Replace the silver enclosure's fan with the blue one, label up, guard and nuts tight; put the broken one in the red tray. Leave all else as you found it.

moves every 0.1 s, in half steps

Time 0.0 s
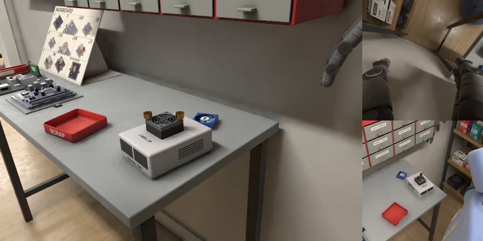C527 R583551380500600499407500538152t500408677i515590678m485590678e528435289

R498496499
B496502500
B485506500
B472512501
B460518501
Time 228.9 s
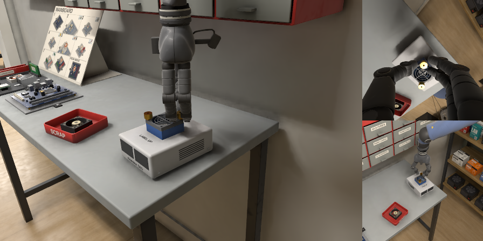C527 R491571401500600499503499400024t500476676i515522678m485522678e464420313

R493498499501398498500
R494496498500398500500
R495496496500396500500
R497496497501396498500
R497496497501398498500
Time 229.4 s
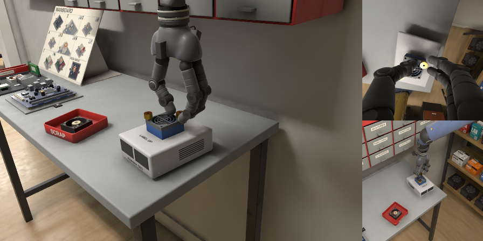C527 R491572401500600500584500446024t500476676i515522678m485522678e456412321

R497496497500404500500e490494518
R495496496500414500500e520518488
R498496496500438500500e532528474
R500498497500470500500
hold
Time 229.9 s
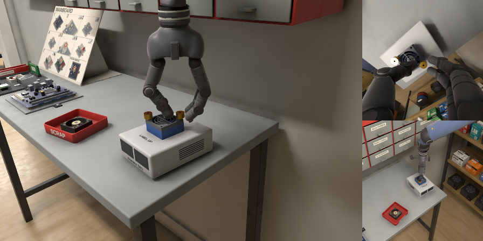C527 R491572400500600500600500499024t500476676i515522678m485522678e457413319

hold
hold
Rt500506501i500495501m500495501
hold
Rt500507501i500495501
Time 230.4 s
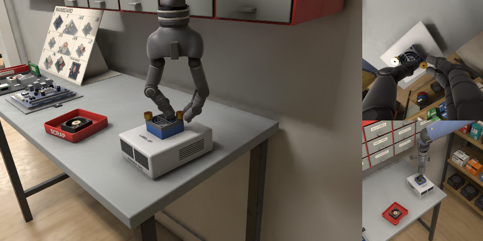C527 R490572401500600500600500499015t500481677i515518679m485519679e457413320

Rt500506499i500493499m500494499
Ri500493499m500493499
Rt500507498m500493499
Rt500508498i500495499
Rt500510498i500493498m500493499
Rt500511497i500491497m500492498
Rt500512496i500490496m500491497
Rt500512494m500490496
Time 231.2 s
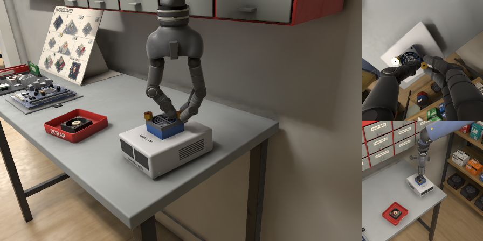C527 R490571401500600500600500499004t500485678i515511679m485513679e457413320

Rt500511494
R498496499500504500500e514514493
R498496499500530500500e538540467
R498496499500560500500
R498496499500584500500
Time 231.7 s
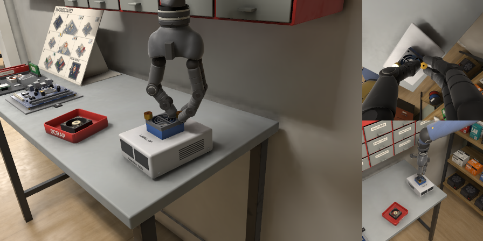C527 R491572401500600500595500469004t500485677i515510678m485512679e462418314

R497496500500598500500e535540477
R497496500500602500500
R497496500500602500500
R497494500500602500500
R498494499500600500500
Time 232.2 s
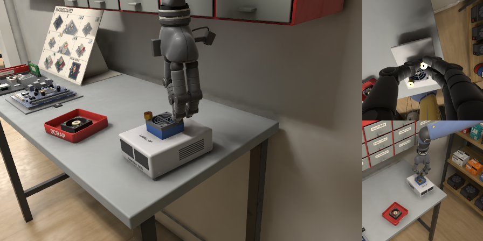C527 R491572401500600500530500405004t500485677i515509678m485513679e469427308

R497498500502596501500t500502500i500502501m500493498
R497496500502590501500t500503499i500504501m500495498
R497496497500586500500t500504499i500505501
R498498499499588502500t500507498e513520497
R498496499500594503500t500509497
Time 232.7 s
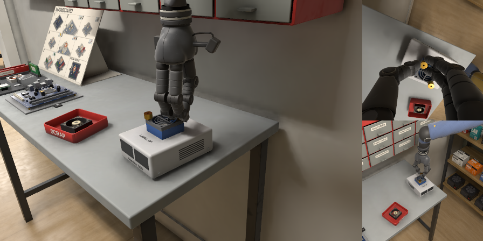C527 R492572401500600500447500415006t500485677i515514679m485513679e473434304

R498496499500596500500t500510496i500500499
R498498496500598500500
R498496496500598500500
R495496496499598502500t500501500i500495500
R495496496499598502500t500501499m500494498
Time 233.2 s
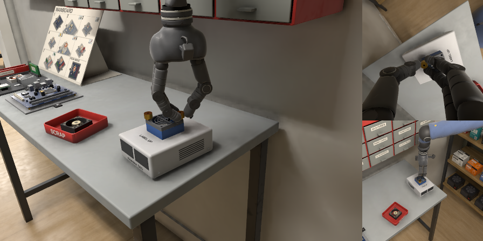C527 R492572401500600500400500491006t500485677i515513679m485513679e477441300

R495496496500598500500
R497498497500598500500t500504498i500494500m500494498
R497496497500598500500t500506497i500493498
R497496497502598501500t500509496i500492497m500494498e515534489
R497498497502598501500
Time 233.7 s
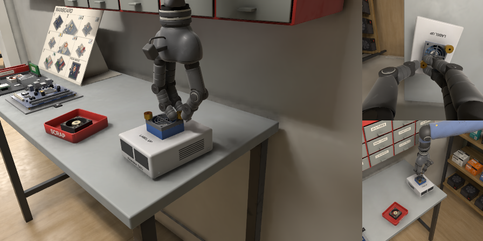C527 R491572400500600500433500574005t500484677i515511679m485512679e481447297

R495496496499600502500
R495496496499598502500t500503500i500499499
R496496499500596500500t500505500
R494496498500596500500t500507500e511528496
R494496498500594500500t500509498i500498498
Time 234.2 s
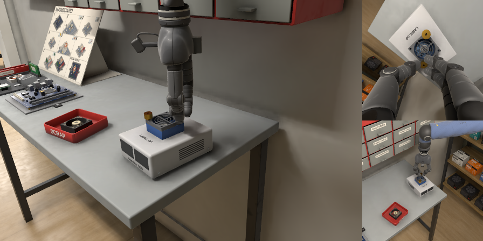C527 R491572400500600500517500598005t500485678i515513679m485513679e483453295

R496498499500594500500t500510496
R496498502500594500500t500509495i501497498
R496498502502586501500t500500498e502506504
R497496500502572501500t500500498i500498499
R497496500500542500500t500501497
